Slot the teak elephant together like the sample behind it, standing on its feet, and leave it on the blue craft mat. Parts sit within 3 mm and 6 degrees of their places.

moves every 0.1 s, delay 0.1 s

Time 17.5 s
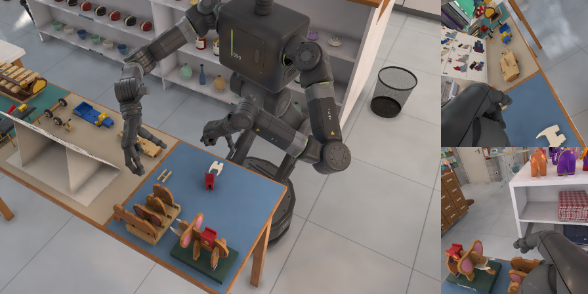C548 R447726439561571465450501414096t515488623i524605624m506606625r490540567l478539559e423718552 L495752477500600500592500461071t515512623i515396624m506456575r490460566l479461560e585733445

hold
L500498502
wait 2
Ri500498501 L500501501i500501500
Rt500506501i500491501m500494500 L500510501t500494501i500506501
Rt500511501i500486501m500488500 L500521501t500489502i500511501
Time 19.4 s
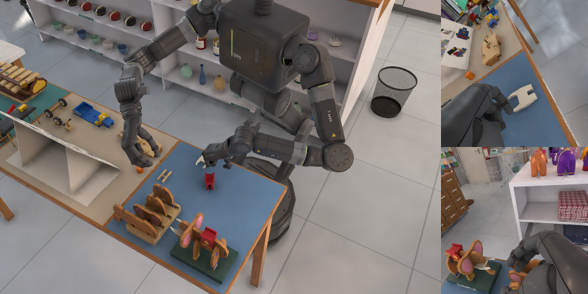C548 R447726439561571465450501414025t515526624i524566625m506567626r490540567l478539559e423718552 L495781477500600500592500461033t515486614i515420615m506456574r491460566l479461559e592742453

Rt500501500i500499500m500499500 L500499501t500493498i500506498m500500498r499500498l500500498
Rt500503499i500498499m500498499 L493499505500502500500t500506499i499493500m500500502r500500501l500500501
Rt501509498i499495499m500495499r500501498l501501498 L485499511500504500500t500499498i500500498m501500500r500500499l500500499
Rt500500501i500499500m501500500r500501500l501500500 L477499516500506500500t500507498i500493498m500500502r500500502l500500501
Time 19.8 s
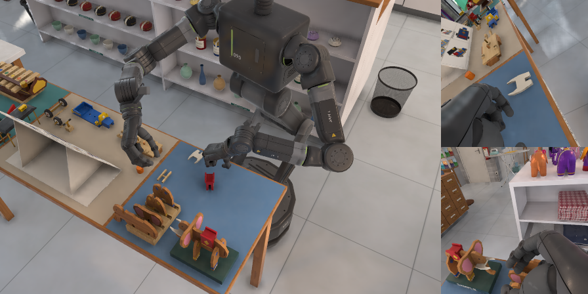C548 R447726439561571465450501414020t515528624i524564625m506564625r490540566l478539559e423718552 L494781478500600500591500459028t515483612i515423614m506456573r490460565l478461558e588743453

Rt500504500i500498500m500499500r500500499 L474499518499507500500t500504499
Rt499496501i500503501m500503501r500500501 L474500519499508500500
Rl500500501 L474500519499507501500l501500501
L477500517500506501500
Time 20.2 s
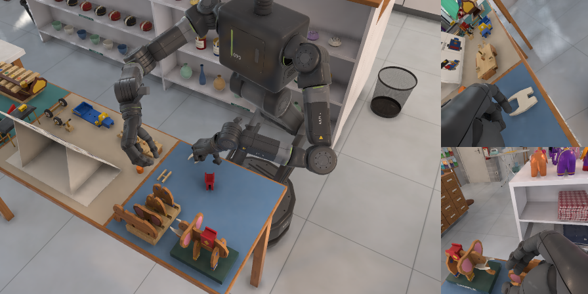C548 R447726439561571465450501414017t515531624i524563625m506564625r490540565l479539559e423718552 L483781485501600500587499450034t516487611i515419612m506456574r490460566l478461559e575747455

L481499515500505500500
L488499509500504500500
L495499504
hold
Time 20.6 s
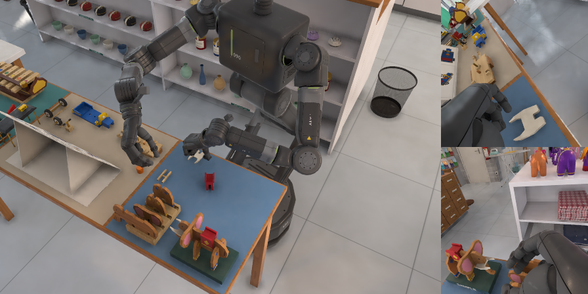C548 R447726439561571465450501414021t515529624i523565626m506565625r490540566l479539560e423718552 L476781490500600499583499445035t516487611i515418612m506456574r490460566l479461560e568747456

hold
hold
hold
hold
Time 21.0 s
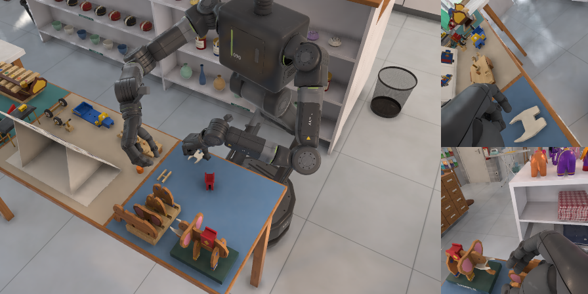C548 R447726439561571465450501414021t515529624i523565626m506565625r490540566l479539560e423718552 L476781490500600500583500445035t516487611i515418612m506456574r490460566l479461560e568747456

hold
L496500505500501500500
L492501509500503500500
L493500508
hold
L500499501
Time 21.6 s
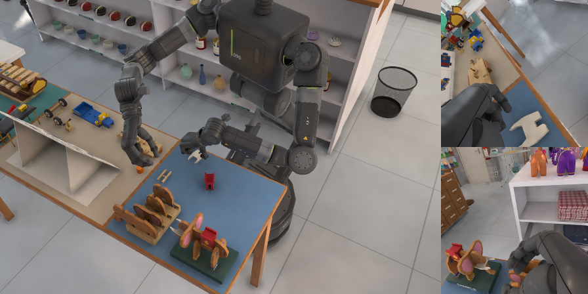C548 R446726439561571465450501414021t515529624i523565626m506565625r490540566l479539560e423718552 L474782492500600500582500443035t516487611i515418612m506456574r490460566l479461560e565748457

hold
hold
L501507500
L500513500
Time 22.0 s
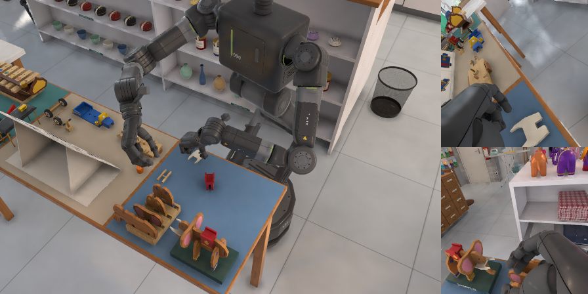C548 R447726439561571465450501414021t515529624i523565626m506565625r490540566l479539560e423718552 L474782492500600500582500443035t516487611i515418612m506456574r490460566l479461560e565748457

L500515500
L500512501
L501511501
L501508501
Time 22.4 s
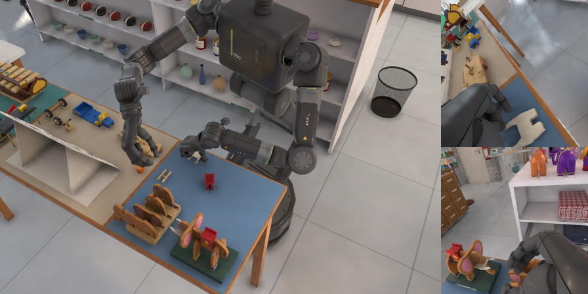C548 R447726439561571465450501414021t515529624i523565626m506565625r490540566l479539560e423718552 L474788492500600500582500443035t516487611i515418612m506456574r490460566l479461560e566750458

L501504501
L501503500
Li500500501
hold
Lt499500501i499500501
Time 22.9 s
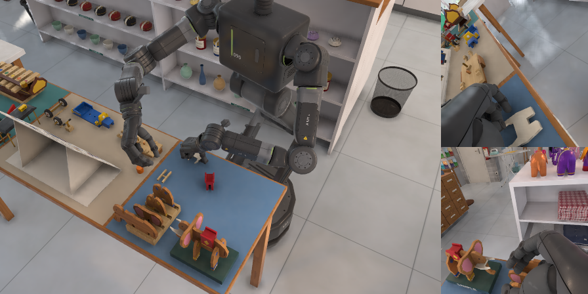C548 R447726439561571465450501414021t515529624i523565626m506565625r490540566l479539560e423718552 L473789492500600500582500442035t515488611i515419611m506456574r490460566l479461560e566750459

hold
L501501500i499500501
L501501500499500499500t501495496i501505496
L501500500
hold
Lt500496498i500503499
Lt501495499i501505500
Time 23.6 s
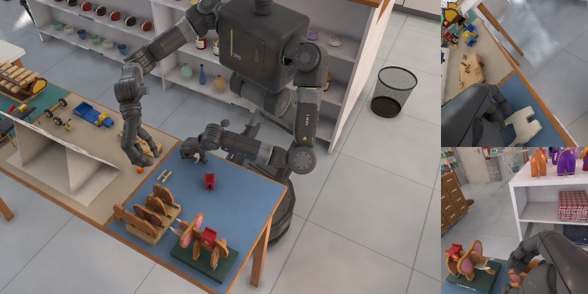C548 R447726439562571465450501414021t515529624i523565626m506565625r490540566l479539560e423718552 L474789492501600499582499442028t516483607i516424607m506456574r490460566l479461560e566750459

hold
Lt501497500i501505500
Lt499500500i500501499r500500499
L500500500t499498500i500503499m500500497r500500497l500500498
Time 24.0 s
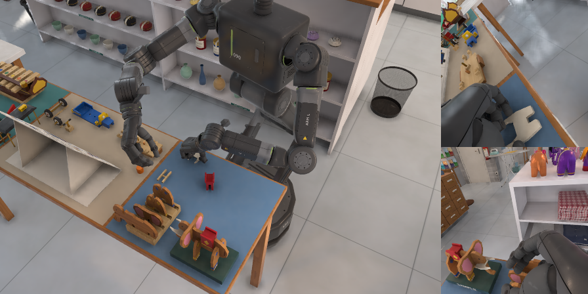C548 R447726439561571465450501414021t515529624i523565626m506565625r490540566l479539560e423718552 L474789492501600499582499442023t517480607i517427608m506456574r490460566l479461560e566750459

Lt499496499i500504498
L500500501t500496499m500500497r500500497l501500497
L501501501t501495498i501505499m500500497r500500497
Lm500500497r500500497l501499498
L501500501m500500497r500500497l500500498
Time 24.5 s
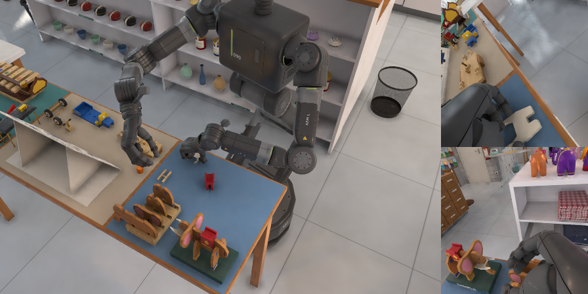C548 R447726439561571465450501414021t515529624i523565626m506565625r490540566l479539560e423718552 L473789492500600499582499442023t516480607i517427607m506456570r490460562l479461556e566750459

Lm500500497r500500497l500500498
hold
Lm500500497r500499497l500499498
hold
Lm500500497l500499498
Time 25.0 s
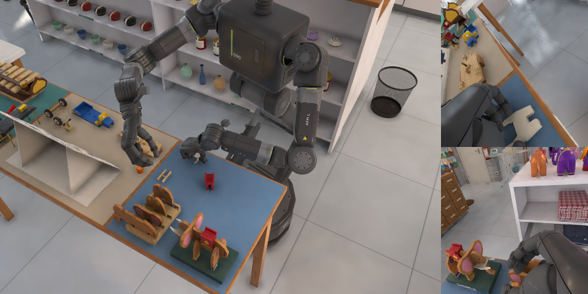C548 R447726439561571465450501414021t515529624i523565626m506565625r490540566l479539560e423718552 L473789492500600499582499442023t517480607i517427607m506456565r490459558l478459553e566750459

L501498501
L501495501m500499498r500499499l500499498
L500492500
L501490499
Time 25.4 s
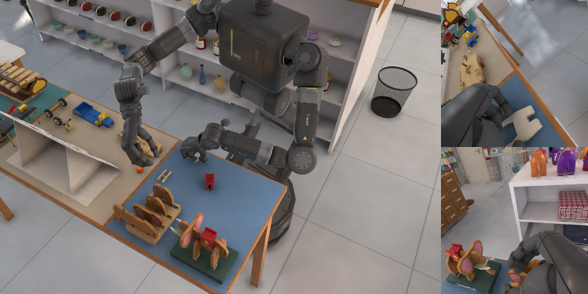C548 R447726439561571465450501414021t515529624i523565626m506565625r490540566l479539560e423718552 L474788492501600499582499442024t517480606i517427608m506455563r490459557l478458551e566749458

L504489498r499499499
L511491494500499500500
L520494489
L532497482501498500500
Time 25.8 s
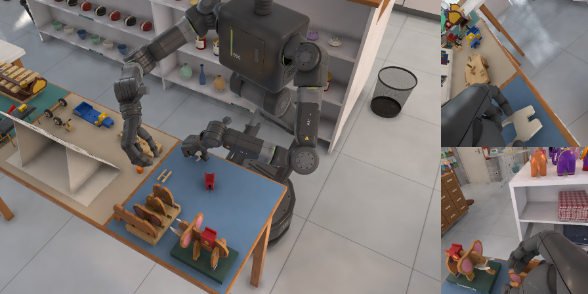C548 R446726439561571465450501414021t515529624i523565626m506565625r490540566l479539560e423718552 L477784490501600499582499443024t517480606i517427608m506455563r490458556l478458551e570748456

L540498476501497500500
L544499473500496500500
L544499473500496500500
L539500476500497500500
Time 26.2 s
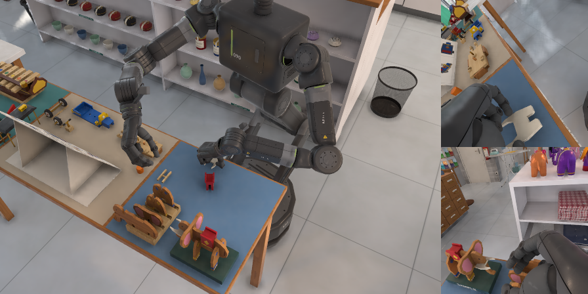C548 R447726439561571465450501414021t515529624i523565626m506565625r490540566l479539560e423718552 L494784479500600499585500447024t517480606i517427608m506455563r490458556l478458551e589742453

L532501481500497500500
L521505488
L511508494
L503510499
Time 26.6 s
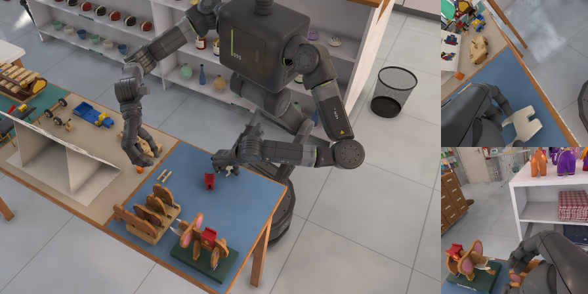C548 R447726439561571465450501414021t515529624i523565626m506565625r490540566l479539560e423718552 L504786473500600500586500450024t517480606i517427608m506455563r490458556l478458551e600737453

L500510501
hold
L500502501
hold
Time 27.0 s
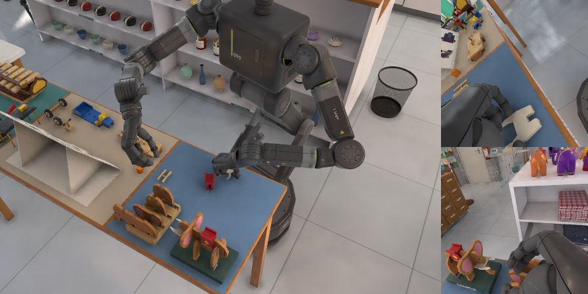C548 R447726439561571465450501414021t515529624i523565626m506565625r490540566l479539560e423718552 L504789473500600500586500450024t517480606i517427608m506455563r490458556l478458551e600738453

hold
R498510502 Lt499498499i500503499
R496522503 L500501501t499500500i500501500
R494535504 L500500501t500501500i500499500
R493540504499500501500 Lt500502500i500498500
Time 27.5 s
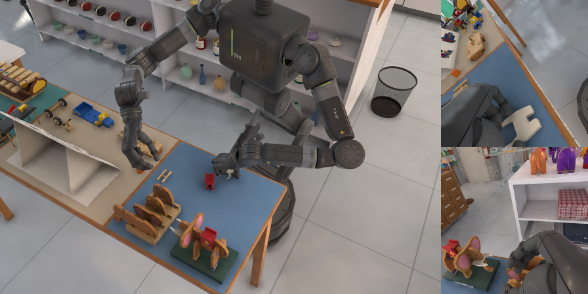C548 R445734439561571465450501414021t515529624i523565626m506565625r490540566l479539560e424722554 L504789473500600500586500450024t517480606i517427607m506455563r490458556l478458551e600738453

R493545505 Lt499503500i500497500
R493543505 L500497501t499504500i499496500m500500502r500501501l500501501
R494534504500501500500 L500487502t499506504i499494504m500501506r501503503
R496523503 L500475501500499500500m500502507r500501506l501502505
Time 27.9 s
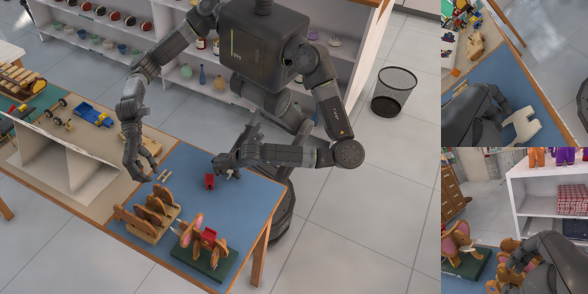C548 R442751441561571464450500414021t515529624i523565626m506565625r490540566l479539560e427730557 L504787473500600500586500450030t516484607i516422608m506456565r490459557l478459551e600737453

R499512502 L501468498501497500500i499497504m500501507r500501505l501501504
L503465492502494501500m500500506l501502504
R500499501 L507464481504486501500r500500502l500501505
L510464470505478501500r500500502
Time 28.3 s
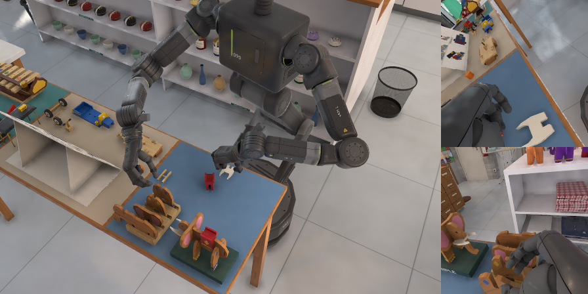C548 R442754441561571464449500414021t515529624i523565626m506565625r490540566l479539560e427732558 L505774469499600502591502458035t516488610i515419612m506457573r490460562l479461557e603732450

L512466464507473502500r500500502
L513466462508472502500r500500502
L513466461508472502500r500500502
L513466460507472502500
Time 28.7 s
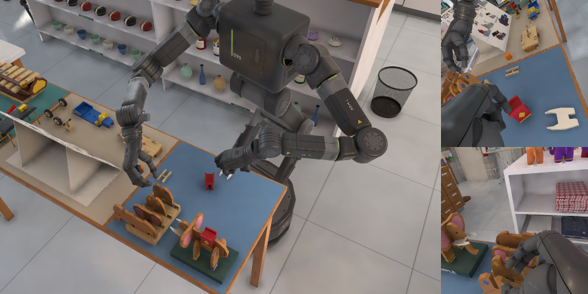C548 R442754441561571464449500414021t515529624i523565626m506565625r490540566l479539560e427732558 L510760454494599512600507496035t516488610i515419612m506456574r490460565l478461560e614720449

L513466461507471502500
L513466461507471502500
L513467462508472502500
L513467462508472502500
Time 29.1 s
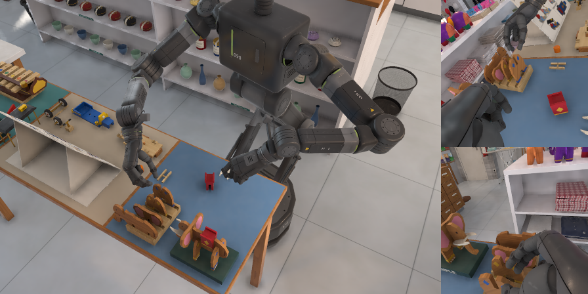C548 R442754441561571464449500414021t515529624i523565626m506565625r490540566l479539560e427731558 L515747438485597518593508536035t516488610i515419612m506456574r490460566l478461560e622709450

L513466461507471502500
L513466462507471502500
L513466462507471501500
L513467464507473501500
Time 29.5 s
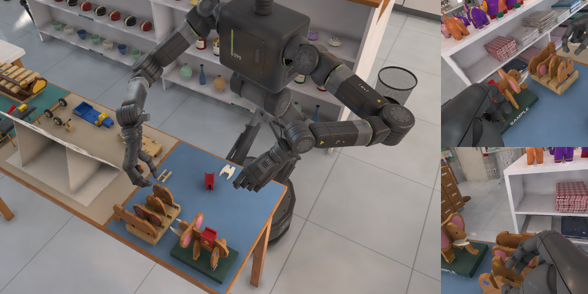C548 R442754441561571464449500414021t515529624i523565626m506565625r490540566l479539560e427731558 L520734422474595520571504571035t516488610i515419612m506456574r490460566l478461560e624701451

L511472470506477502500
L508480478504483502500
L504488489502490500500
hold
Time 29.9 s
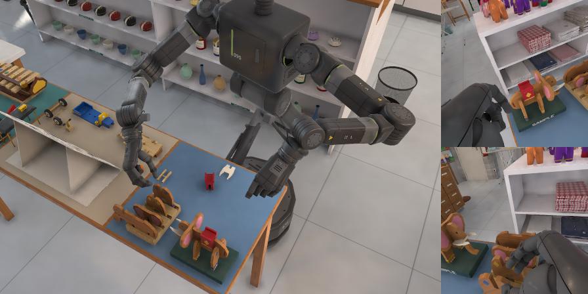C548 R442754441561571464449500414021t515529624i523565626m506565625r490540566l479539560e427732558 L523725411467593519550500587035t516488610i515419612m506456574r490460566l478461560e623701450

L499498502500500500500
hold
hold
Lt500501501i500499501m500500501
Lt500504507i501493507m500499512
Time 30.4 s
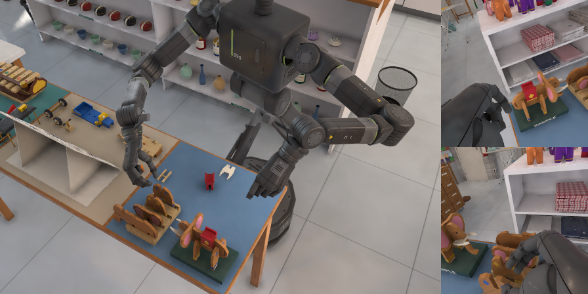C548 R442754441561571464449500414021t515529624i523565626m506565625r490540566l479539560e427732558 L523725411467593519550500587035t516488611i515419613m506456574r490460566l478461560e623701450

L500499501t502512512i503484512m499486535
Lt498519511i505479510m499463547
Lt498519506i507484505m500443538
L500499502t502513501i506493500m501451517
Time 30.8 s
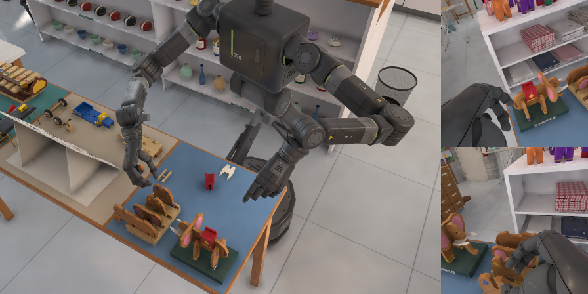C548 R442754441561571464449500414021t515529624i523565626m506565625r490540566l479539560e427732558 L523725411467593519550500587082t515506624i520396625m505424623r490460566l478461560e623701450

Lt501505500i504498500m501471502
Lt500502500m501489499
hold
R500500501
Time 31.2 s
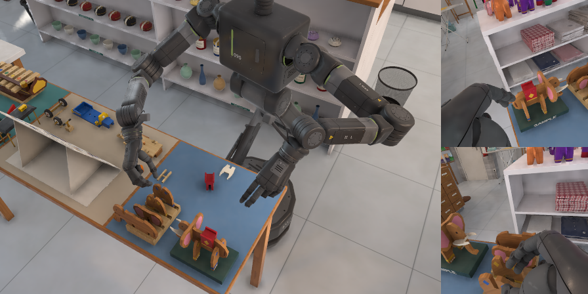C548 R442754441561571464449500414021t515529624i523565626m506565625r490540566l479539560e427731558 L523725411467593519550500587096t515512623i524394624m506394625r490460566l478461560e623701450

R500507501
R500516501
R502519500500499500500e504505500
R505515499t500502500i500497500m500498500e504504498
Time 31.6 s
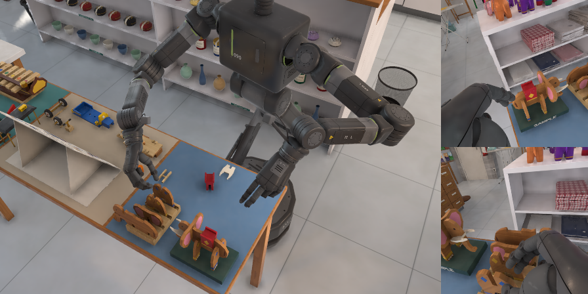C548 R442759441561571464450500414021t515529624i523565626m506565625r490540566l479539560e429733558 L523725411468593519550500587096t515512623i524394624m506394626r490460566l478461560e623701450

R507511497t500505500i500494500m500495500e505504497
R508509497e505504496
R506506498t500504500i500494500m500495500
Rt500504500i500494500m500495500
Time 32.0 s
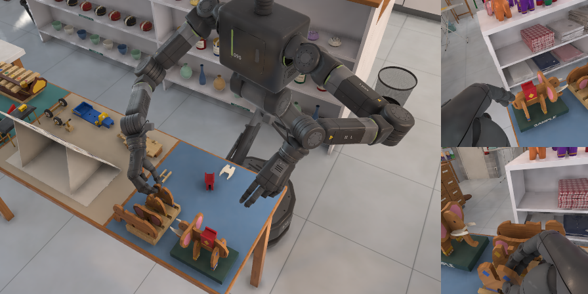C548 R445764439561571465450500413011t515533624i523559626m506560625r490540566l479539560e430735556 L523725411467593519550500587096t515512623i524394624m506394626r490460566l478461560e623701450

Rt500504500i500494500m500495500
Rt500504500i500493499m500495500
Rt500499500i500499499m500497500
Rt501507498i499496498m500498498l500500499
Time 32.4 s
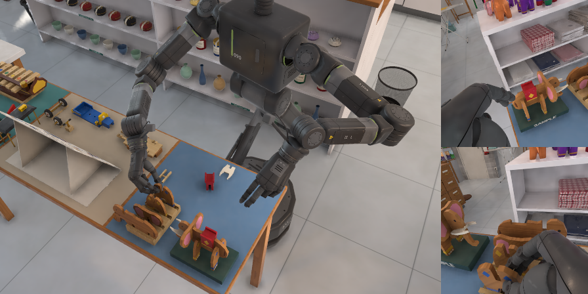C548 R445764439561571465450500413006t515534625i524554626m506555626r490540566l479539560e430735556 L523725412467593519550500587096t515512623i524394624m506394626r490460566l478461560e623701450

Rt501515495i498494497m500496497r500500497l500500498
Rt502520493i498491497m499493496l501500497
hold
Ri498490497r500500497l501501497
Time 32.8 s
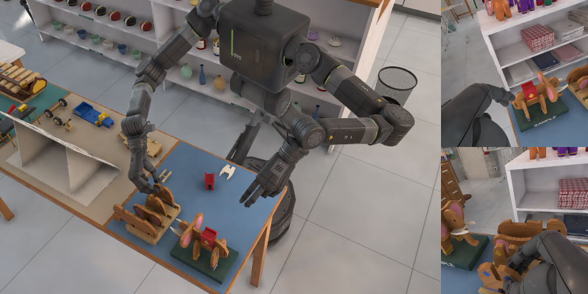C548 R445764439561571465450500413004t515536624i524555626m506555625r491540563l479539557e430735556 L523725411467593519550500587096t515512623i524394624m506394626r490460566l478461560e623701450

Rt502517494i498490496
R500493501r499500497l500500498 Lt500490501i500509501m500505499
R500483502r499500497l500500498 Lt500484501i500515501m500511499
R504479507499494500500 Lt500485501i500514501m500512500
R512485515499485500500r500501497l500501498 Lt500488500i500512500m500513500
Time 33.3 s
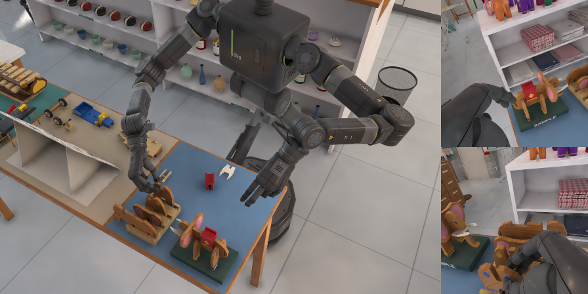C548 R445760439561571465450500413004t515536624i524554626m505555625r490540559l479540554e429733557 L523725411467593519550500587081t515500624i524406625m506402625r490460566l478461560e623701450

R520494522500477500500 Lt500487500i500512500m500513501
R524500527500473500500 Lt500486500i500511500m500512500
R526505529500471499500r500501499l500501499 Lt500487500i500512500m500512500
R527507530500469499500 Lt500490500i500512500m500512500
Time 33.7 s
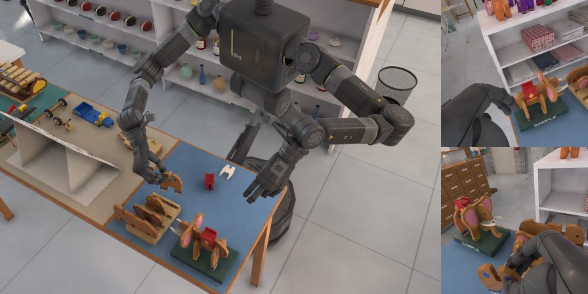C548 R454759449569571486480500402004t515536624i524554626m505555625r490541557l479540552e429733558 L523725411467593519550500587051t515485624i524420626m506417625r490460566l478461560e623701450

R527507528500470500500 Lt500491500i500512500m500512500
R525508526499472500500r500501499l500501499 Lt500491500i500506500m500512500
R519511520500479500500 Lt500498500i500506500m500505500
R511516512500488500500 Lt500497500m500505500
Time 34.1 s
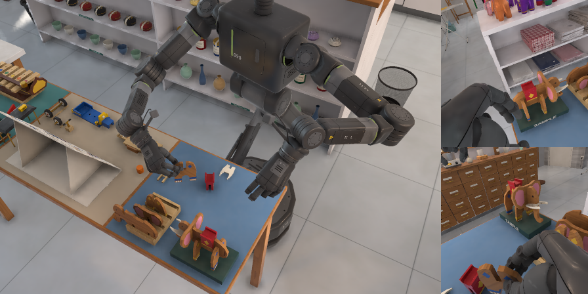C548 R464762460569571513520499402004t515536624i524554626m505555625r490542556l478542551e431735554 L523725411467593519550500587027t515474624i524432626m506432625r490460566l478461560e623701450

R504514505 Lt500498499m500501499
R500508502 Lt500493498i499504499m500504499r500499498l501499498
Lt500500499i500501500m500501500r500500501l501500500
Lt500497500i500502500m500502500r500500499l501500499
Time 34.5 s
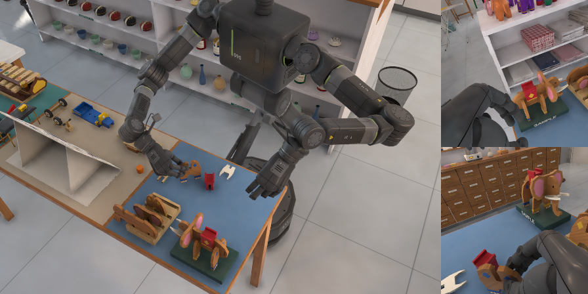C548 R466767462568571518526499403004t515536624i524554626m505555625r490542556l478542551e433736554 L523725411467593519550500587019t515470623i523437625m506435625r490460565l479461559e623701450

Lt500495499i500503499m500503499r500500497l500500498
Lr500500497l501500497
Lt500503501i500498500m500499501r500500502l500500501
L499498502t500505502i500496501r500500502l500500502
